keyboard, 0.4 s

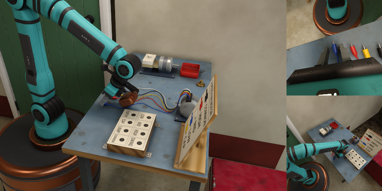R -159 624 916, -50 85 17, 32 0 95, 34. Camera 650, 1 54 84, 100 -2 0

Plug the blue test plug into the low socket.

> f4
